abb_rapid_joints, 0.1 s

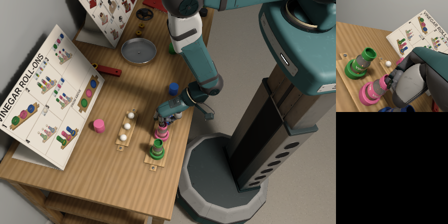R joints 0 87 121 -74 1, 409 13 97, 16 1 -99, 99 -1 16, 0, tips 21 44 80, 17 49 125, 6 43 74. Torso joints 971. Base. Camera 577 514 987, -18 -52 -84, -97 22 8
MoveAbsJ [0.4,87.0,121.1,-74.0,0.6], vmax, fine, tool0;
g_MoveTo 0.0;
Set_thumb [21.0,44.4,80.1];
Set_index [16.9,49.3,124.9];
Set_middle [6.1,43.3,74.3];
Set_torso [970.6];
Set_base [0.0,0.0,0.0];

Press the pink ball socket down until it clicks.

MoveAbsJ [0.6,86.3,120.8,-71.4,0.1], vmax, fine, tool0;
Set_thumb [21.0,44.3,80.4];
Set_index [16.4,47.3,124.4];
Set_middle [5.7,43.8,74.1];
Set_torso [969.3];
Set_base [0.1,0.0,0.0];
